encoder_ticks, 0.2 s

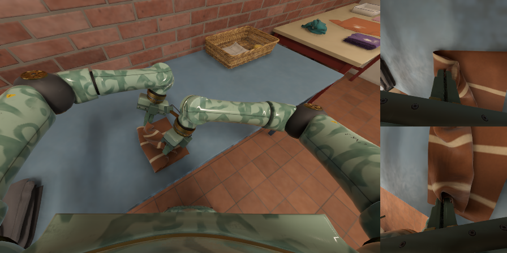R joints 75 16 -86 105 104 -75 50, 355 88 52, -24 50 -83, 75 -46 -49, 3. L joints 91 20 -100 77 143 -139 -58, 478 186 55, -35 42 -84, 7 -88 -47, 3. Torso joints 276. Base. Head 0 56. Camera 163 1 498, 56 0 -83, 0 -100 0
2901,2235,1067,3239,3233,1195,2617,3,3088,2274,908,2929,3676,465,1386,3,276,0,0,2048,2049,2685

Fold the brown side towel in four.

2902,2236,1066,3242,3229,1196,2626,0,3089,2273,908,2927,3677,464,1385,1,276,0,0,2048,2049,2685
